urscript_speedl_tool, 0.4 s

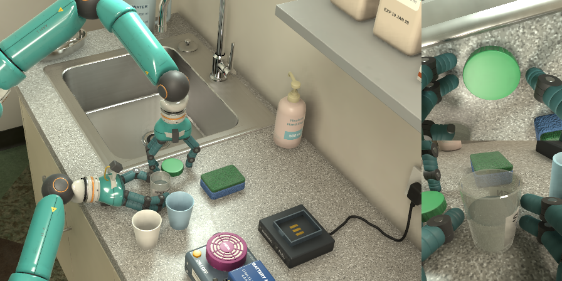R -64 1075 1126, 94 21 28, 29 -1 -96, 53, tips 0 -35 145, 12 35 147, -12 35 147. L -37 1088 1234, 0 100 0, 98 0 20, 65, tips 0 42 146, 12 -41 147, -12 -40 147. Camera 2015, 3 63 77, 100 -5 0

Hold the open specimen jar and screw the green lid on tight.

speedl(in_tool([0.000, 0.000, 0.000, 0.00, 0.00, 0.00]), a=5) # right
rq_move(169) # right
set_thumb([0.000, 0.016, 0.001]) # right
set_index([0.000, -0.013, -0.001]) # right
set_middle([0.000, -0.013, -0.001]) # right
speedl(in_tool([0.000, 0.000, 0.000, 0.00, 0.00, 0.00]), a=5) # left
rq_move(145) # left
set_thumb([0.000, -0.013, 0.000]) # left
set_index([0.000, 0.012, 0.000]) # left
set_middle([0.000, 0.011, 0.001]) # left
